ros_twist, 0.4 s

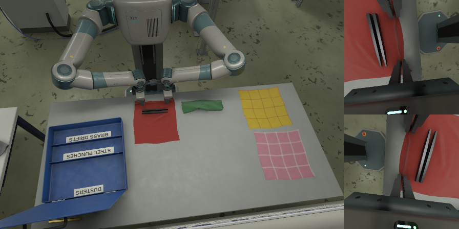R 430 -58 893, -1 0 -100, 100 0 -1, 7. L 432 95 893, -1 0 -100, -100 1 1, 7. Base. Camera 1105 12 2045, -45 8 -89, 11 99 4

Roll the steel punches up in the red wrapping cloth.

right_twist: {linear: {x: 0.007, y: 0.001, z: -0.002}, angular: {x: 0.00, y: 0.01, z: 0.01}}
right_gripper: {position: 0.004}
left_twist: {linear: {x: 0.006, y: -0.001, z: 0.000}, angular: {x: 0.00, y: 0.00, z: 0.00}}
left_gripper: {position: 0.004}
cmd_vel: {linear: {x: 0.000, y: 0.000}, angular: {z: 0.000}}
